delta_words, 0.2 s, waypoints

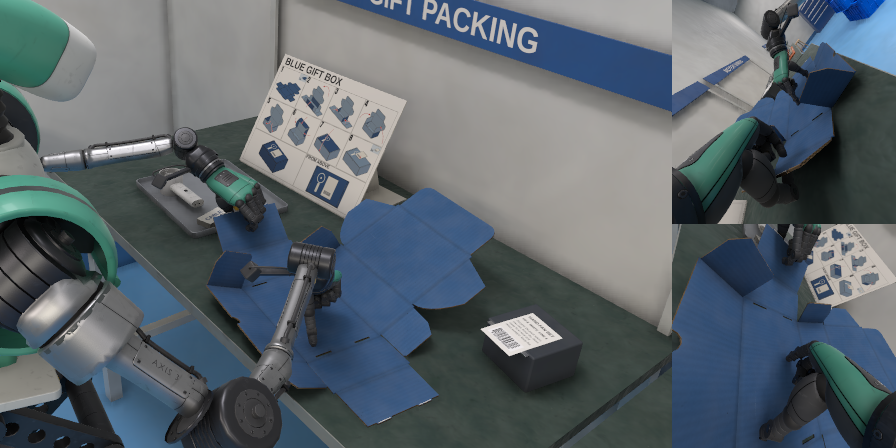R 8 803 1059, 13 99 1, -1 -1 100, 71, tips 15 -13 122, 15 102 125, 6 43 74, -10 40 66, -21 39 59. L -131 759 1287, 41 91 -1, -68 31 66, 12, tips 17 -23 107, 19 -55 108, 7 -44 74, -10 -40 66, -21 -39 59. Base. Camera 817, 3 49 87, 100 -6 0

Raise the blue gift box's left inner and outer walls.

R down 13 near 2 tipnear 1 close 15t504505502i501489503m500500500r500500500l500500501 L left 1 down 3 away 3 cw 2 tipleft 2 close 3t500497499i500502500m499500500r500500499l500500500 B500500500
